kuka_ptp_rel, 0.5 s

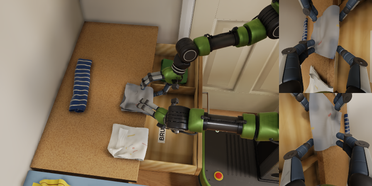R joints -20 -5 89 11 -65 1, 543 -18 770, 78 37 -50, 54 0 84, 56, tips 0 -37 146, 12 36 147, -12 36 146. L joints -5 -5 88 24 -70 -27, 543 75 771, 71 -54 -45, -53 1 -85, 55, tips 0 37 145, 12 -36 146, -12 -36 146. Torso joints 644. Base. Camera 464 633 1697, 10 -56 -82, -99 -14 -3

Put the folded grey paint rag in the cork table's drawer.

R: PTP_REL {A1 -0.27, A2 -1.06, A3 3.02, A4 -0.27, A5 -1.87, A6 0.71}
R: GRIP(39.8)
R: SET_thumb({thumb_x 0.0, thumb_y 8.9, thumb_z 0.0})
R: SET_index({index_x 0.0, index_y -9.2, index_z 0.2})
R: SET_middle({middle_x 0.0, middle_y -8.7, middle_z 0.1})
L: PTP_REL {A1 -0.06, A2 -1.13, A3 3.11, A4 -0.29, A5 -1.78, A6 0.91}
L: GRIP(39.4)
L: SET_thumb({thumb_x 0.0, thumb_y -9.5, thumb_z 0.1})
L: SET_index({index_x 0.0, index_y 8.7, index_z 0.2})
L: SET_middle({middle_x 0.0, middle_y 8.6, middle_z 0.1})
